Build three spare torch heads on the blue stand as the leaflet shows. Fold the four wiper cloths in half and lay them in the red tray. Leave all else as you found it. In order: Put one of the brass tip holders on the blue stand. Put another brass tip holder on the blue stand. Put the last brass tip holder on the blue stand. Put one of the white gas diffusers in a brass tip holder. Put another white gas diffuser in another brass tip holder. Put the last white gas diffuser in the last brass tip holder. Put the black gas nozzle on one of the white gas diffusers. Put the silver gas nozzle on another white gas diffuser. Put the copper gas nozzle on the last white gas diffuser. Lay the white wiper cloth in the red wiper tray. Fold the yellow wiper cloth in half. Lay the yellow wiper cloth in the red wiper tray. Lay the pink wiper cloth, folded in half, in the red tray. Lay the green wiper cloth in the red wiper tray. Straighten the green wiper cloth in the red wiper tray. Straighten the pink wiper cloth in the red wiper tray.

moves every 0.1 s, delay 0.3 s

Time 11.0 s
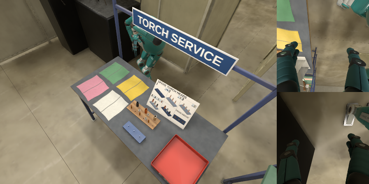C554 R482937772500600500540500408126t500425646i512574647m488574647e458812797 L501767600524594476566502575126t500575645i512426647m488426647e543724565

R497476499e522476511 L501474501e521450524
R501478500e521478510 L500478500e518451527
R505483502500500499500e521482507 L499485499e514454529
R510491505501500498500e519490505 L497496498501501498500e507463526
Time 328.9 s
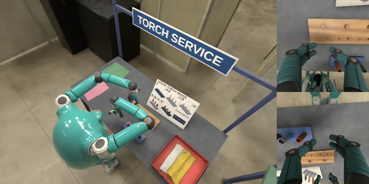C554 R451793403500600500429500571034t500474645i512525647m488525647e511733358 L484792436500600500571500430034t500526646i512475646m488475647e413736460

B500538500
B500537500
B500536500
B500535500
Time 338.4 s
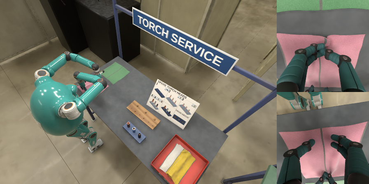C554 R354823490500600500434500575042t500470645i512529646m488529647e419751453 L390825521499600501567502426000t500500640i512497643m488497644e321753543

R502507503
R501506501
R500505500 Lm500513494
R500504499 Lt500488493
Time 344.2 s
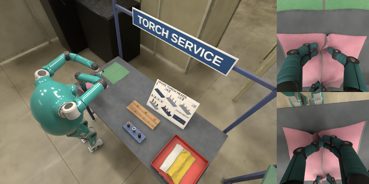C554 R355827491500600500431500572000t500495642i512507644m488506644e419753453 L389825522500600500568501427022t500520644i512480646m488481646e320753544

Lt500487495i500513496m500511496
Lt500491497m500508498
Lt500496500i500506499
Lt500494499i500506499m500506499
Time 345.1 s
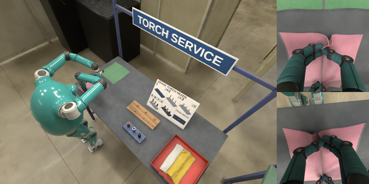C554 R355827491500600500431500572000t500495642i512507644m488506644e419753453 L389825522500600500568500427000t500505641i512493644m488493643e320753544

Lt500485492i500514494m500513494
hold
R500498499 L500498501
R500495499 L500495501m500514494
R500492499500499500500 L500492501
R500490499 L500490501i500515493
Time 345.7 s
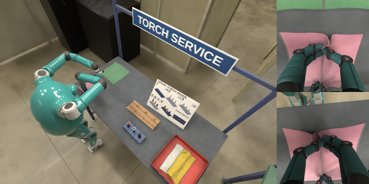C554 R355827491500600500431500572000t500495642i512507644m488506644e419753453 L389825522500600500568500427000t500505641i512493645m488493644e320753544

R500488499 L500488501500499500500t500484491
R501486499 L500485501
R501483498 L500483501
R500481498 L499481502
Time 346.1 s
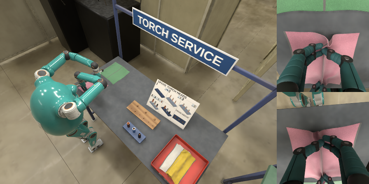C554 R356823490500600500430500571000t500495642i512507644m488506644e419751453 L389821522500600500568500427000t500505642i512493645m488494644e319751544

R500478499 L500478502
R500476499 L500475502
R500474499 L500473501
R499472499 L501472500500499500500
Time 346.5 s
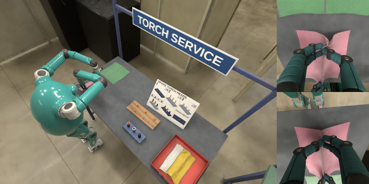C554 R356814490500600500430500571000t500495642i512507644m488506644e421746452 L389812522500600500569500428000t500505642i512493645m488494644e318746545

R499471499 L502471500
R500471498 L502471500
R502471498 L503471500
R503471497e502480496 L505470499e504481497
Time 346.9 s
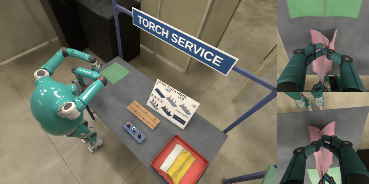C554 R356803490500600501430499572000t500495642i512507644m488506644e421741452 L389801522500600500570500428000t500505642i512493645m488494644e318742545

R505470495500499500500 L507470497
R508470494 L509470496
R510472492 L512472494500499500500
R512473491 L514473492
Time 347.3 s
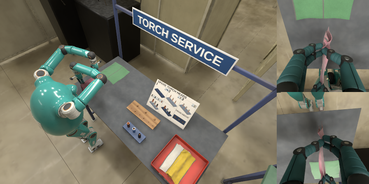C554 R358789489500600501430499571000t500495642i512507644m488506644e423731450 L390787521500600500570500428000t500505642i512493645m488494644e319732543

R515475489 L516474491
R516477488 L518477490
R517479487 L520480489
R519482487 L521482488
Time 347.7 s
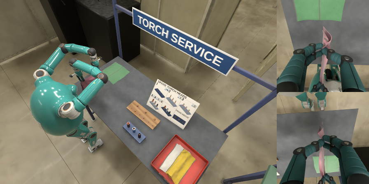C554 R363778486500600501430499571000t500495642i512507644m488506644e426726446 L395776518500600500570500429000t500505642i512493645m488494644e323728541

R519486487499499500500 L521485488
R518490486 L520489488
R516493488 L518493490500499500500
R513496490 L515496492
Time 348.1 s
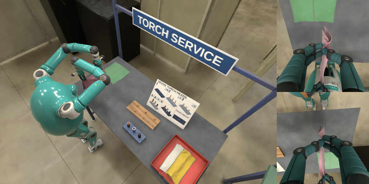C554 R371769480500600501429499571000t500495642i512507644m488506644e432722440 L403767513500600500570500429000t500505642i512493645m488494644e332724536

R508498494 L509499496
L504500500
R499501500
hold
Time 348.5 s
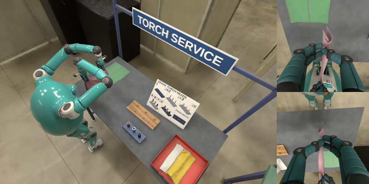C554 R377767476500600500429500571000t500495642i512507644m488506644e437721433 L410765508499600499571500429000t500505642i512493645m488494644e340722530

hold
hold
hold
hold
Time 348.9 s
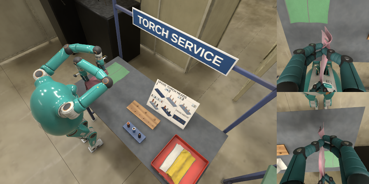C554 R378767476500600500429500571000t500495642i512507644m488506644e438721432 L410765508500600499571500429000t500505642i512493645m488494644e340722529

hold
hold
hold
hold
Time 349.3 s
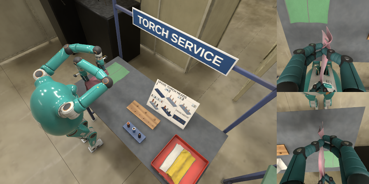C554 R378767476500600500429500571000t500495642i512507644m488506644e438721432 L410765508500600499571500429000t500505642i512493645m488494644e340722529

hold
hold
hold
hold
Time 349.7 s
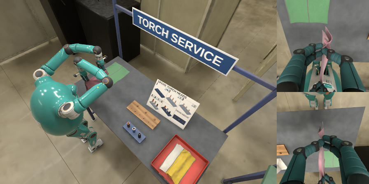C554 R378767476500600500429500571000t500495642i512507644m488506644e438721432 L410765508500600500571500429000t500505642i512493645m488494644e340722529

B500498500
B500497500
B500495500
B500493500
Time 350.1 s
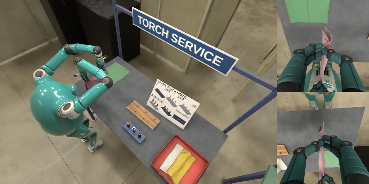C554 R378767476500600500429500571000t500495642i512507644m488506644e438721432 L410765508500600499571500429000t500505642i512493645m488494644e340722529

B500492500
B500491500
B500489500
B500487500
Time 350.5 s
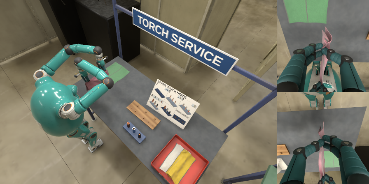C554 R379767474500600500429500571000t500495642i512507644m488506644e439721431 L412765507500600499571500429000t500505642i512493645m488494644e342722528

B500486500
B500484500
B500483500
B500482500
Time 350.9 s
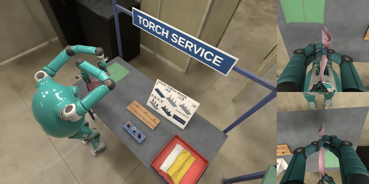C554 R384767470500600500429500571000t500495642i512507644m488506644e444721427 L416765502500600499571500429000t500505642i512493645m488494644e346722523

B500480500
B500479500
B499477500
B499476500
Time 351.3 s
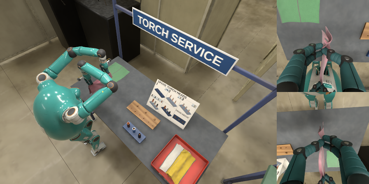C554 R389767464500600500429500571000t500495642i512507644m488506644e449721421 L422765497500600499571500429000t500505642i512493645m488494644e352722518

B500475500
B500474500
B500472500
B500471500
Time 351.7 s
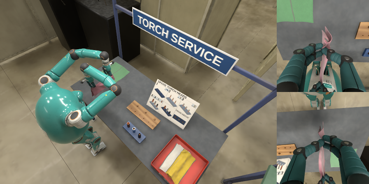C554 R396767457500600500429500571000t500495642i512507644m488506644e455721415 L428764490500600499571500429000t500505642i512493645m488494644e357722512

B500471500
B500470500
B500468500
B500467500
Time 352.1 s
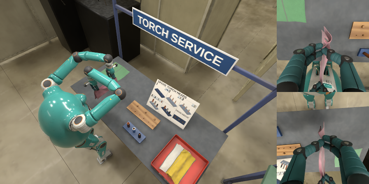C554 R405767449500600500429500571000t500495642i512507644m488506644e463721407 L437765481500600499571500429000t500505642i512493645m488494644e366722504

B500466500
B499466500
B499465500
B500464500
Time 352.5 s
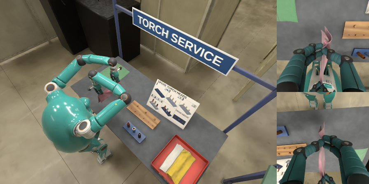C554 R415767439500600500429500571000t500495642i512507644m488506644e473721397 L447765471500600499571500429000t500505642i512493645m488494644e376722494

B500463500
B500463500
B500462500
B500462500
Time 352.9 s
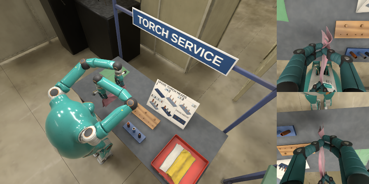C554 R425766427500600500429500571000t500495642i512507644m488506644e484721386 L458764460500600500571500429000t500505642i512493645m488494644e387722483

B500461500
B500461500
B499460500
B499460500
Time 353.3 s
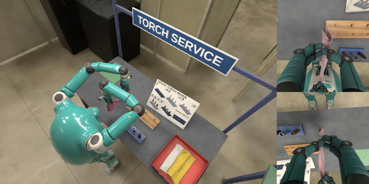C554 R438767416500600500429500571000t500495642i512507644m488506644e496721374 L470764448500600499571500429000t500505642i512493645m488494644e399722471

B500460500
B500460500
B500459500
B500459500
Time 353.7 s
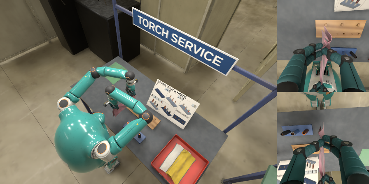C554 R452766401500600500429500571000t500495642i512507644m488506644e512721358 L484764434500600500571500429000t500505642i512493645m488494644e414722455

B500460500
B500460500
B500460500
B499460500
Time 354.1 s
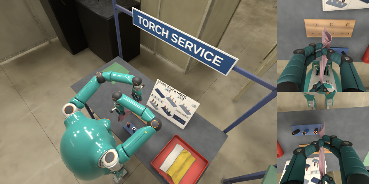C554 R463767390500600500429500571000t500495642i512507644m488506644e521721349 L495765423500600499571500429000t500505642i512493645m488494644e424722445

B499460500
B500460500
B500461500
B500462500
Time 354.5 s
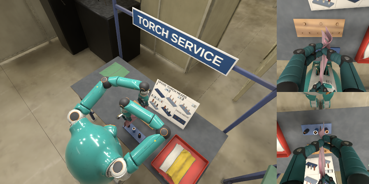C554 R475767378500600500429500571000t500495642i512507644m488506644e534721336 L508765410500600499571500429000t500505642i512493645m488494644e436722433

B500462500
B500462500
B500463500
B500464500
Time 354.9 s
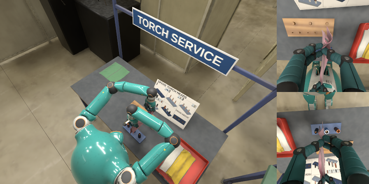C554 R488767365500600500429500571000t500495642i512507644m488506644e546721324 L520765398500600499571500429000t500505642i512493645m488494644e449722421

B499465500
B499466500
B500466500
B500467500
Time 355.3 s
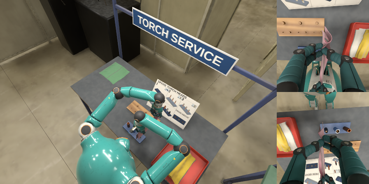C554 R501767352500600500429500571000t500495642i512507644m488506644e560721309 L533765385500600499571500429000t500505642i512493645m488494644e463722406

B500468500
B500469500
B500470500
B500471500
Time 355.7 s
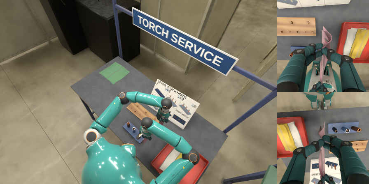C554 R510767343500600500429500571000t500495642i512507644m488506644e568721301 L542765376500600500571500429000t500505642i512493645m488494644e471722398

B500472500
B500473500
B500474500
B500476500
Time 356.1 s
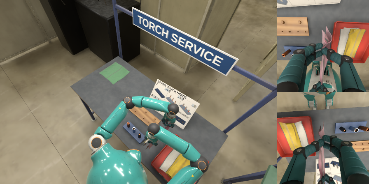C554 R519767334500600500429500571000t500495642i512507644m488506644e578721292 L551764366500600500571500429000t500505642i512493645m488494644e480722389

B500478500
B499479500
B499480500
B500481500
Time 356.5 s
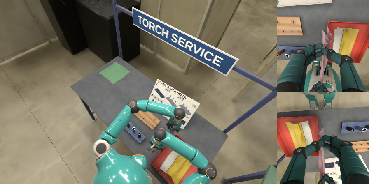C554 R527767326500600500429500571000t500495642i512507644m488506644e586721284 L559765358500600500571500429000t500505642i512493645m488494644e489722381

B500482500
B500484500
B500486500
B500487500
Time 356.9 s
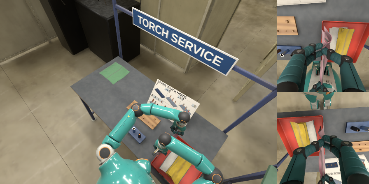C554 R534767319500600500429500571000t500495642i512507644m488506644e594721276 L566764352500600500571500429000t500505642i512493645m488494644e496722373

B500488500
B500490500
B500492500
B500493500
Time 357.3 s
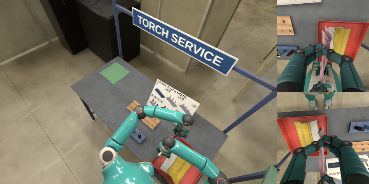C554 R537767315500600500429500571000t500495642i512507644m488506644e597721273 L570764348500600500571500429000t500505642i512493645m488494644e499722369

B500494500
B500496500
hold
hold
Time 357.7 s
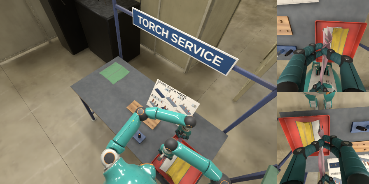C554 R540767313500600500429500571000t500495642i512507644m488506644e600721270 L572765345500600499571500429000t500505642i512493645m488494644e502722367

hold
hold
hold
R500500500 L500500500
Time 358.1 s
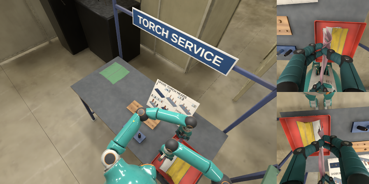C554 R540767312500600500429500571000t500495642i512507644m488506644e600721269 L573765345500600499571500429000t500505642i512493645m488494644e503722366

R500500500 L500500500
hold
hold
hold
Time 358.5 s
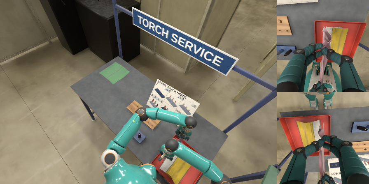C554 R540766312500600500429500571000t500495642i512507644m488506644e600721269 L572764345500600500571500429000t500505642i512493645m488494644e503721366

hold
hold
hold
hold
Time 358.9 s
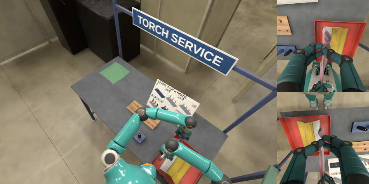C554 R540766312500600500429500571000t500495642i512507644m488506644e600721269 L572764345500600500571500429000t500505642i512493645m488494644e503721366

hold
R506502496499500499500 L506502496499500499500
R513503490 L512503490
R519504483498500498500 L519504484498499498500
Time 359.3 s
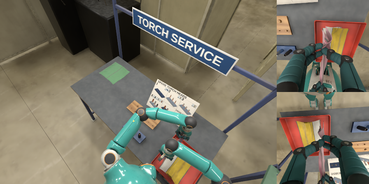C554 R540766312500600500429500571000t500495642i512507644m488506644e600721269 L572764345500600500571500429000t500505642i512493645m488494644e503721366

R523504478497500497500e512494478 L523505478497499497500
R525506475496500496500e512488473 L526506475497500496500
R526506473495500495500e512492473 L527506474496500495500
R527508473494500495500e511495474 L527507473495500494500
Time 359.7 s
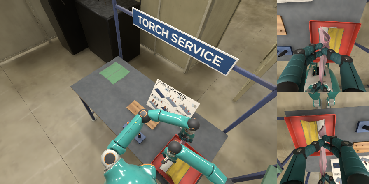C554 R548768306503600497429504570000t500495642i512507644m488506644e605721262 L580766338503600496571495430000t500505642i512493645m488494644e509723362

R527509473494500495500e509491473 L527509473494500494500
R527510473494500494500e508493474 L527511473494500494500
R527512473494500494500 L527513474495500494500
R526514474494500494500e507501478 L526513475495500494500
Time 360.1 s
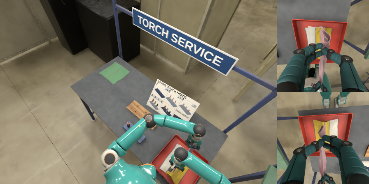C554 R559771295509599490430514570000t500495642i512507644m488506644e609719253 L591769327509599490570486430000t500505642i512493645m488494644e514725356

R524516476494501494500e504495479 L525516476494500494500
R521517479495500494500e503498483 L522517479494499494500
R519518482496500495500e504505487 L519518482495499494500
R515520485496500496500 L515521485496500495500
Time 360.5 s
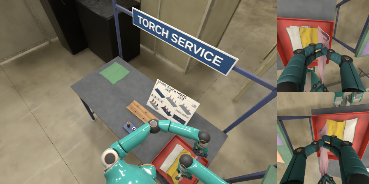C554 R572778282519596480432527568000t500495642i512507644m488506644e613717239 L604776314518596480568473432000t500505642i512493645m488494644e523732347

R512521488496500496500 L512521488497500496500
R508520493 L508518492498500497500
R504519496499500499500 L504519496
R502517497 L502517498
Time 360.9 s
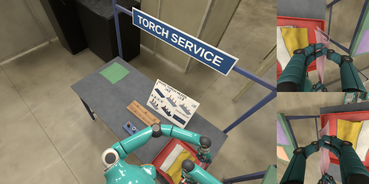C554 R579786275525593475434536566000t500495642i512507644m488506644e615720235 L611784307525593475566464434000t500505642i512493645m488494644e526738344

R501514499 L501514499
R500509500 L501508499
R500503500 L500503500
hold
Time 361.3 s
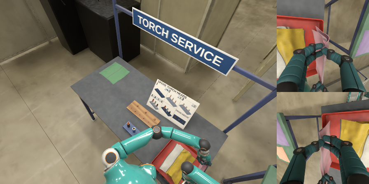C554 R581793273526593474434537565000t500495642i512507644m488506644e616724235 L612791306526593474566463434000t500505642i512493645m488494644e526742343

hold
hold
hold
hold
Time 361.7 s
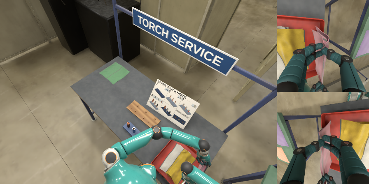C554 R581794273526593474434537565000t500495642i512507644m488506644e616725235 L612792306526593474566463434000t500505642i512493645m488494644e526743343

hold
hold
R496503504 L497503504
R492507507 L493507508
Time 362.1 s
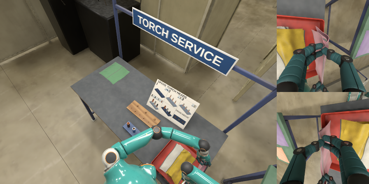C554 R581794273526593474434537565000t500495642i512507644m488506644e616725235 L612792306526593474566463434000t500505642i512493645m488494644e526743343

R490509510 L490509510500500501500
R489510511501500501500 L489509511501500501500
R489512511502500502500 L489511511502500502500
R489513511502500502500 L489514511502500502500
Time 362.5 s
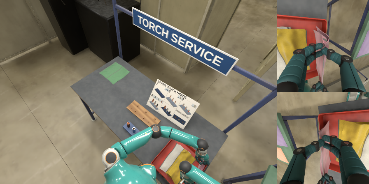C554 R579796275526593474434537565000t500495642i512507644m488506644e616726238 L610794308526593474566463434000t500505642i512493645m488494644e525744345

R489514510502500502500 L489515510502500502500
R489515510502500502500 L489515510502500502500
R490516510502500502500 L490516509502500502500
R491517509502500502500 L491516509501500502500
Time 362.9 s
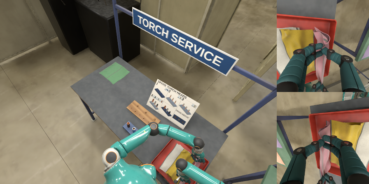C554 R574801280524594476433534566000t500495642i512507644m488506644e615730245 L606800313524594476567466434000t500505642i512493645m488494644e522746350

R491517509503500502500 L491516509501500502500
R491516509503500502500 L491517509502500502500
R492516508502500502500 L492516508502500502500
R492516508502500502500 L492515508502500502500
